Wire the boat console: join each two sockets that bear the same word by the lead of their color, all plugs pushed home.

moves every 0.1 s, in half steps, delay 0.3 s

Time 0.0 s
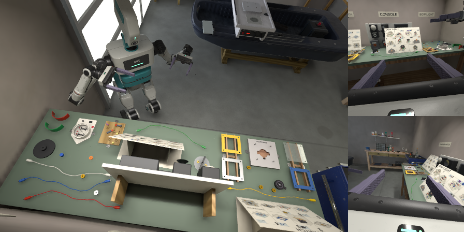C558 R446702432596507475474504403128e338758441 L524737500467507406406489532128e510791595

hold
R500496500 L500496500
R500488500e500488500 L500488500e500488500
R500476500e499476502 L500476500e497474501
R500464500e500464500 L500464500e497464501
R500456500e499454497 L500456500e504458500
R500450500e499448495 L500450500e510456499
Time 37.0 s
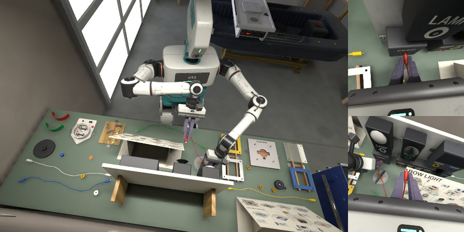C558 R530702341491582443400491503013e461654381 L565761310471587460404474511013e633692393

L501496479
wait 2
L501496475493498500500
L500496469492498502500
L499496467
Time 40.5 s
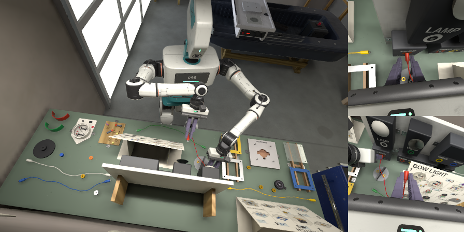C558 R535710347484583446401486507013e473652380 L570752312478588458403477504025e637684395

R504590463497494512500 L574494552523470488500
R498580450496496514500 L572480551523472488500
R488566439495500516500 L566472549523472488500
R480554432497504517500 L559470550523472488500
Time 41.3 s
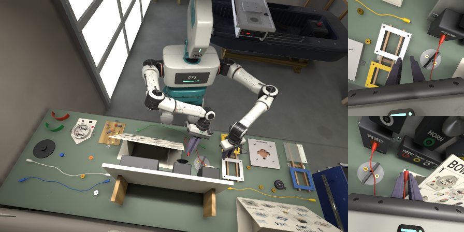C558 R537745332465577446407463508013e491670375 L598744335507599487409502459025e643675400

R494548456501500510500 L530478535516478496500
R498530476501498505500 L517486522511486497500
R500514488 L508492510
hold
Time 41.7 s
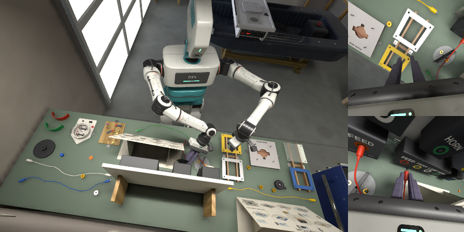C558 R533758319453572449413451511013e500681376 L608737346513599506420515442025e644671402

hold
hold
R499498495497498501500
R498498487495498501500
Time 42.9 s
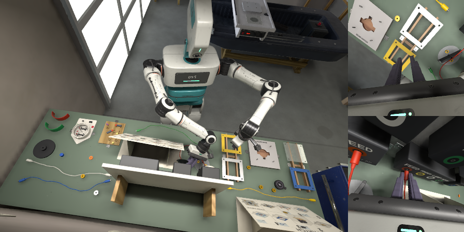C558 R532761313452571448414450510013e501684376 L609735348514599510423517439025e644670402

hold
hold
R500496493
R501496498496498500512
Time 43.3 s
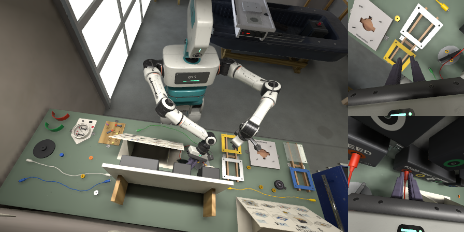C558 R532761312452571448414450510013e501684376 L609735348514599510423517439025e644670402

R502496501
hold
hold
hold
hold
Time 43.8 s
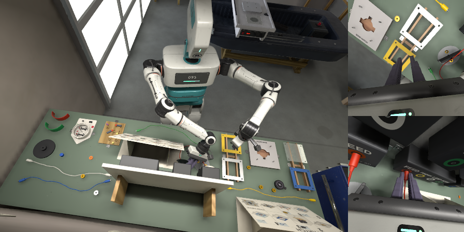C558 R532761312453570447414450511015e501684376 L609736347514598511423517439025e644670402

hold
hold
R500500500500500500475
hold
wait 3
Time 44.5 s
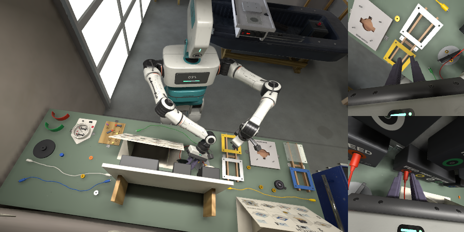C558 R532760312453570447414450511025e501683376 L609736348514598510423517439025e644670402

hold
R499502497
R497502489
R495502481
R492502474
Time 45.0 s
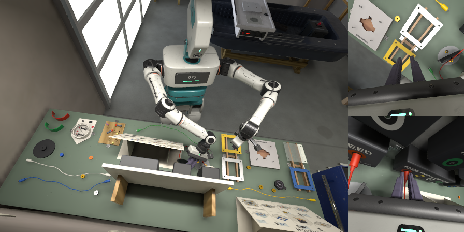C558 R532760312453570447414450511013e501683376 L609736348514598510423517439025e644670402

R493502473 L499502497
hold
R492502471
hold
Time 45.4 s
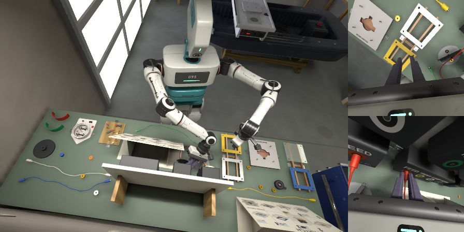C558 R532760312452571449414450511013e502684376 L610735348514599510423517439025e644670402

hold
R494502480
R496502488
R497502493
R500502500497496501512
R500502500498498499500
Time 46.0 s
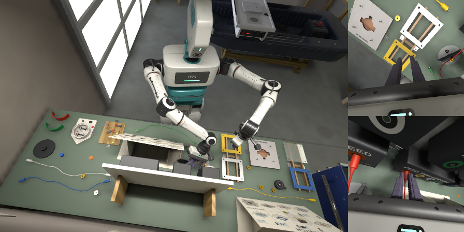C558 R532760312452571449414450511013e502684376 L609735348514599510423517439025e644670402

hold
hold
hold
hold
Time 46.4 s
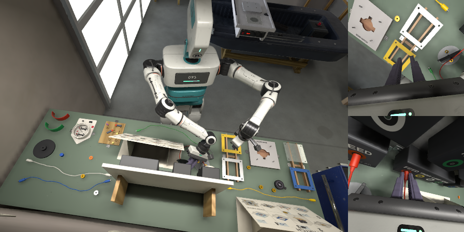C558 R532760312453570447414450511024e501684376 L609736348514598510423517439025e644670402

R503494502 L497500501502498501515
R511484505499498497500 L496502502503498502500
R520470510500498493500 L493502503505496503500
R525456513499500490500 L488502504507494504500
R527440517498502487500 L482502506508492507500
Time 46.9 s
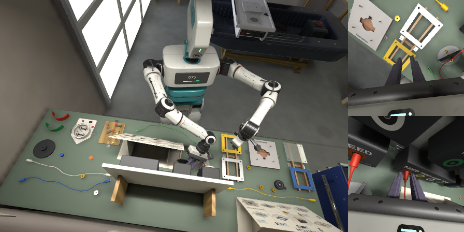C558 R533759312453570446414451510025e501682376 L609736348513598511423517439025e644671402

R526426523499504486500 L480502506508490507500
R523414528500506484500 L477502507509488508500
R515406533500510484500 L474502508511488509500
R509404536502512485500 L470502507512488507500
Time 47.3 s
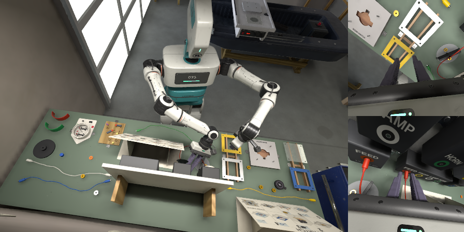C558 R538748316459574446410458511025e498674376 L606736349508598517426517436040e642672400

R503402537502516485500 L468500506512488507500
R495402539502520485500 L461500507512486507500
R488404542503520483500 L453502509514482508500
R477422545502522480500e459446517 L438502509518480509500
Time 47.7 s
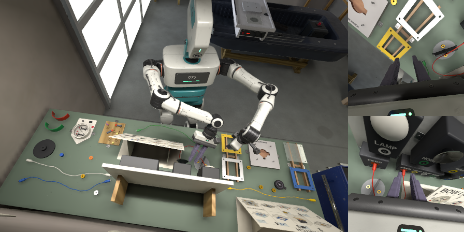C558 R542727323465579449406470517025e493662378 L600736350501597526431519430040e638673397

R461442549501524479500e443438524 L427504509520478510500
R438462552502524478500e417444525 L430504507518480509500
R417476555504522479500e393466522 L443504505515482507500
R410484555504518481500e386484522 L454504503512484507500
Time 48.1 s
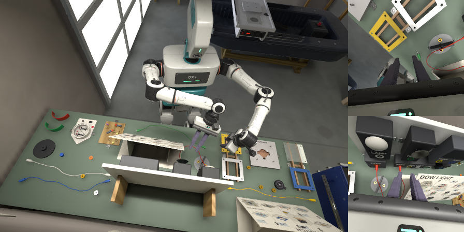C558 R538708333469584455407483532025e484649381 L588737352490592537440524424040e630677392

R410490553503518483500 L462506501509486508500
R408496552504518486500 L468506499509486508500
R408504552506518487500 L468506499509486508500
R411518551505520489500 L463506499508486510500
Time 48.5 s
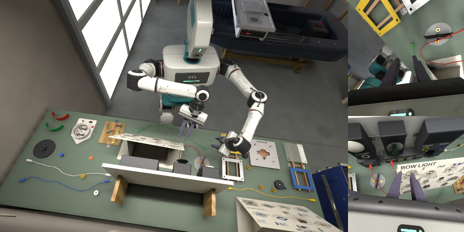C558 R520702345477589461411497546025e459644387 L576738353479587544449529419040e624680389

R413534550504522493500 L461508499508484510500
R421552546507522497500 L459510498510484511500
R427566543509524501500 L459510498512484512500
R434578539510524503500 L455510496512482512500
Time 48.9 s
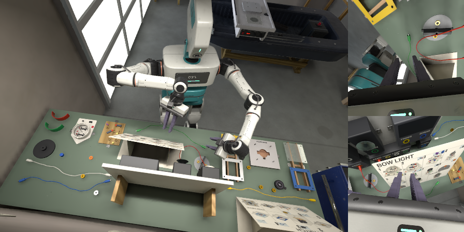C558 R500704356481592465419505558025e437649394 L568739353468582547456531416040e622683388

R440582536510524503500e467534513 L458510496510482511500
R442584537511524505500e469534512 L458510496510482511500
R442584537511526505500e473538509 L456510495512482512500
R444584538511524505500 L458510493513480513500
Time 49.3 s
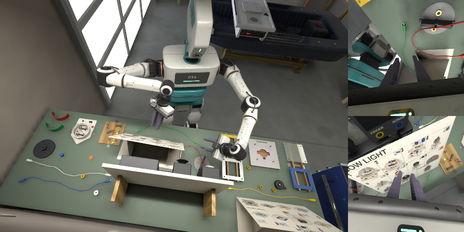C558 R484719365475593474430501572025e427657398 L559741352455575549464535414040e619688387

R446584540511524505500 L458510493513480513500
R446582542510524503500 L456510492513480513500
R446580542508522502500 L457510490513480513500
R451580543507520500500 L457510490512480514500
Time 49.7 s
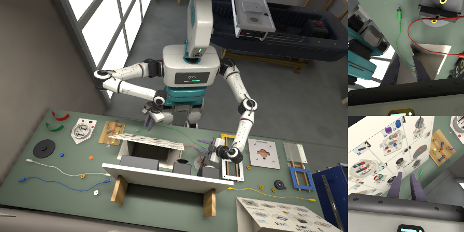C558 R472738373469594488445493583025e420666401 L549743351442566548474541413040e617694387

R455576540504520500500 L460508490511480513500
R465558535503516499500 L470508491511484509500
R477538523502510501500 L481506493508490507500
R488518512500504500500 L489502495
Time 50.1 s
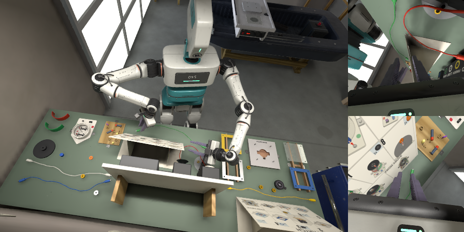C558 R460756383466594499460487591025e413677407 L539746348429554544482547414040e615700388

hold
hold
hold
hold
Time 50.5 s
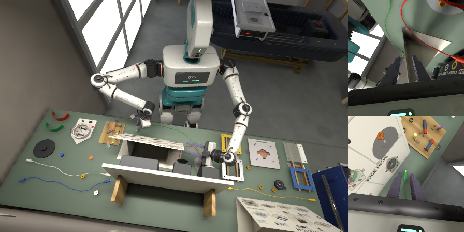C558 R455764387466594502467486593025e410680411 L536747347424549542485550415040e614702388

hold
R501516503
R501532505
R500544507502500501500
R501548505
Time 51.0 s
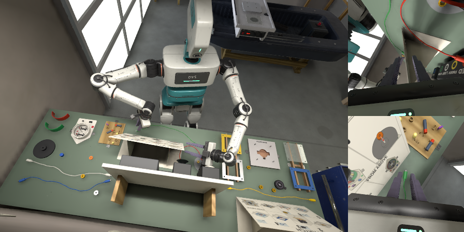C558 R456764387466594501466487593025e410680410 L536746347424549542485550415040e614702388

R501538503
R500522500
R500510500e499514502
R500506500e494514506
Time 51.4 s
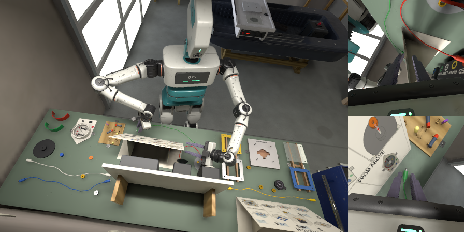C558 R456773388466594503466485593025e412683407 L536747347424550542485550415040e614702388

hold
hold
hold
R500504500500500500475
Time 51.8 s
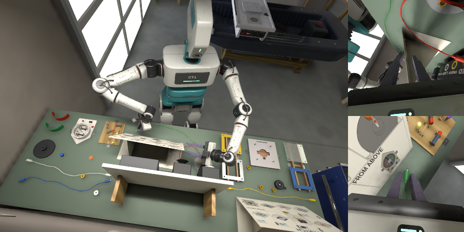C558 R456775388466594502466486593025e412685408 L536746347424550542485550415040e614702388

hold
hold
hold
hold
hold
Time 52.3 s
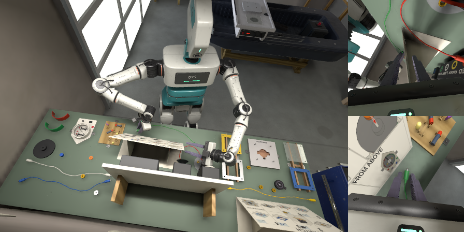C558 R456775388466594502466486593025e412685408 L536746347424549542485550415040e614702388

hold
hold
R499494502503498499500 L492506505
R499482502504496500500 L482512510
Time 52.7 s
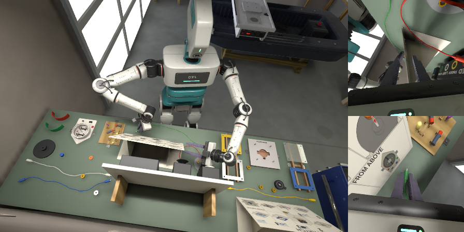C558 R456776388466594502466486593013e412685408 L536746347424549542485550415040e614702388

R500456500509492501500 L475516515
R506432501512488500500 L468520518
R524420498511482502500 L465524519
R546418493510478503500 L464524520
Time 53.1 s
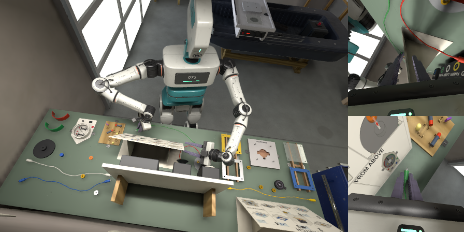C558 R456771388466594504463483591013e411684409 L532749349424549542485550415040e614703388

R569426486506474501500e553454436 L469522516
R585440484500472500500 L476518513
R591446481494472499500 L481514512
R590444479491470495500 L486510508500498500460
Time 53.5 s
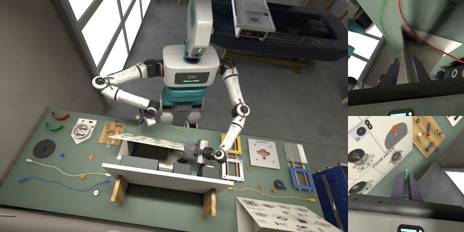C558 R465753387464593504449477583013e418676401 L525754353424550542485550415040e613707389

R582436477488466493500 L493504503
R575428477485464493500 L497500501
R569422479485462491500e536450494
R566418477485460491500e521450504 L500500500
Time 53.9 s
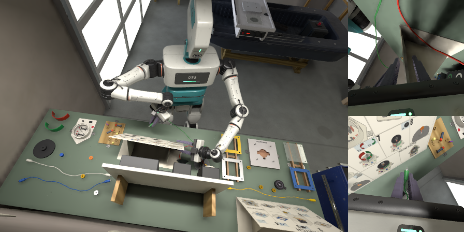C558 R485740382467594489430483569013e433667389 L521756355424549542486550415040e613708389

R564416476487460490500e519456507
R560420474491464492500
R547438477494472494500
R531458484496482495500
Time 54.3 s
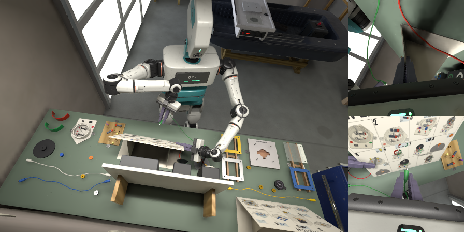C558 R500722378480593471412495546013e439656389 L521755355424549542486550415003e613708389

R514478492498490496500
R504494498
hold
hold
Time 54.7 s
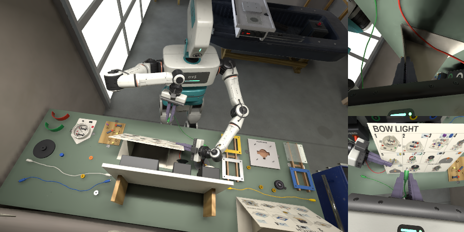C558 R508711375488593465405500532013e441652390 L521755355424549542486550415003e613708389

hold
hold
R499502497
hold
R499502497
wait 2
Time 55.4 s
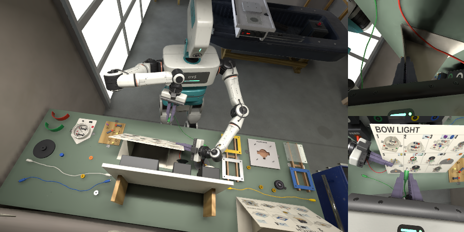C558 R508712374488593465405500532013e441652390 L521755355424549542486550415003e613708389

L502504501
L501502505
L502500513
L504500521
L505500531
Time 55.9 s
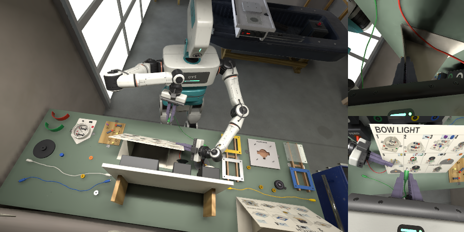C558 R508712374488593465405500532013e441653389 L521755355424549541486550415003e613708389

L505500538
L506500541
L506500544
L505500545
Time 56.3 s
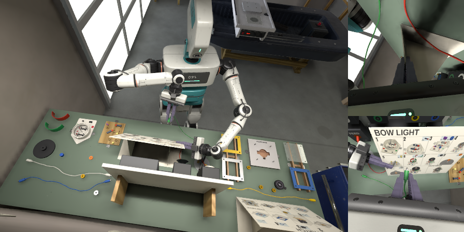C558 R508712374488593465405500532013e441653389 L522755359422549539489550414003e621708392

L504498547
L505498545
L506498541
L505498534
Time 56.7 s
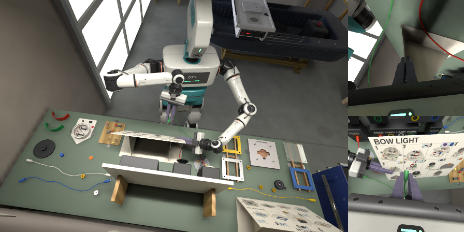C558 R508712374488593465405500532013e441653389 L523755367422550538490550414003e628708394

L503498530
L502498524
L501498517
L501498510
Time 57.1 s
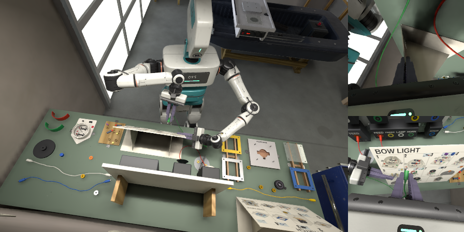C558 R508712374488593465405500532013e441653389 L524755375423550539489550414003e633708397

hold
hold
L499498502
L499498502501504503523
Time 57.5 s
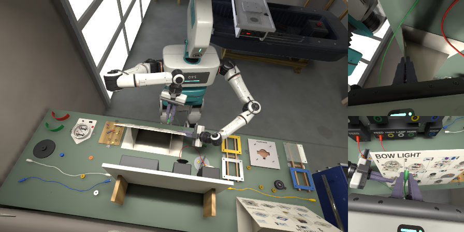C558 R508712374488593465405500532013e441653390 L524755377423550540488550414003e633708397

hold
hold
hold
hold
